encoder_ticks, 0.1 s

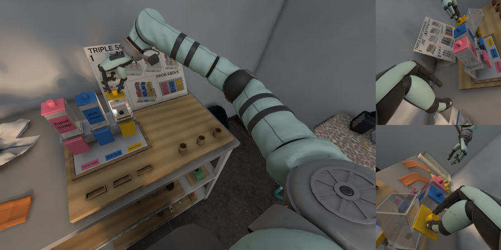R joints 81 44 -44 74 134 -86 -12, 569 -61 1089, -3 23 -97, 17 96 22, 7, tips 12 24 105, 13 50 106, 5 38 52. L joints 102 75 -78 78 144 -78 -7, 579 262 1147, 1 1 -100, -59 81 0, 17, tips 13 -19 104, 13 -59 106, 6 -37 62. Torso joints 244. Base. Head -31 41. Camera 131 -42 1368, 55 -39 -74, -51 -86 7
2966,2550,1549,2890,3575,1073,1914,7,12,24,105,13,50,106,5,38,52,3213,2898,1162,2939,3690,1156,1966,17,13,-19,104,13,-59,106,6,-37,62,244,0,0,2048,1695,2520

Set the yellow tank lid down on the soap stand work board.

2975,2550,1549,2886,3580,1067,1919,0,14,35,102,15,40,102,5,37,53,3213,2898,1162,2939,3690,1156,1966,16,13,-19,104,13,-59,105,6,-36,62,244,0,0,2048,1695,2520
